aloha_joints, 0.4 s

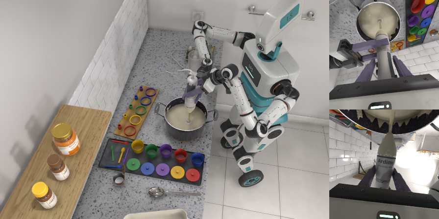R joints 101 30 -98 114 9 -33 92, 545 114 1183, 64 76 -10, -77 64 0, 58. L joints 93 34 -46 98 81 -97 21, 540 101 1236, 52 -42 -74, 64 77 1, 66. Torso joints 364. Base. Camera 924 1051 2320, -16 -61 -77, -97 26 -1
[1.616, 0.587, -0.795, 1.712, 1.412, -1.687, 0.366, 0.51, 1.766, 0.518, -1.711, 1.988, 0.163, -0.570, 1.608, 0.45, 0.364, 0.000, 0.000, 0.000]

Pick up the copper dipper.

[1.663, 0.613, -0.755, 1.720, 1.469, -1.748, 0.376, 0.58, 1.768, 0.519, -1.710, 1.991, 0.163, -0.572, 1.608, 0.38, 0.365, 0.000, 0.000, 0.000]
